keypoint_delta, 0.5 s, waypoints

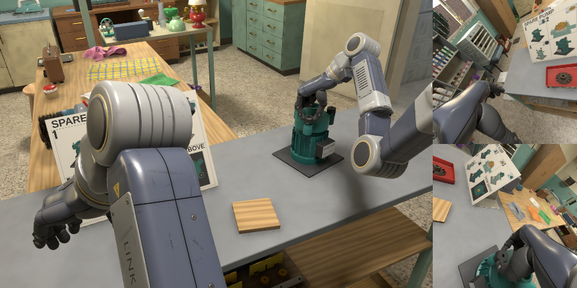R 255 483 907, 0 100 0, -93 0 37, 11, tips 15 27 124, 16 62 125, 6 45 63, -10 43 56, -22 42 51. L -163 338 307, 0 100 0, 89 0 -45, 96, tips 15 12 123, 21 -106 124, 4 -106 125, -13 -107 122, -28 -104 102. Base. Camera 667, -2 53 85, 100 4 0

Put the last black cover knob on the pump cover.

R500503498475499492526499508t503518495i502483494m500500501r500500500l501500500 L500500499499500500499500501 B500500500
